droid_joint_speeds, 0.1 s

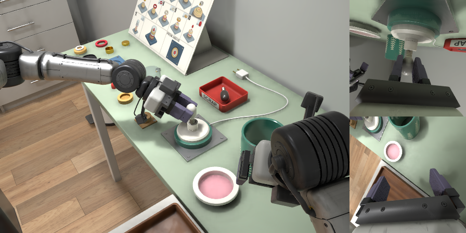R joints 58 30 -41 121 -107 101 30, 470 -93 205, 23 42 -88, 70 -70 -16, 94. L joints 55 67 -70 112 93 -26 -22, 532 245 90, 52 -70 -50, 80 60 0, 25. Torso joints 332. Base. Camera 184 -305 635, 37 66 -65, 83 -55 -9

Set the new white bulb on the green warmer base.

[0.00, 0.00, 0.00, 0.01, 0.00, 0.00, 0.01, 0.00, -0.04, -0.01, -0.01, -0.02, 0.01, 0.03, -0.04, 0.81, 0.000, 0.000, 0.000, 0.00]
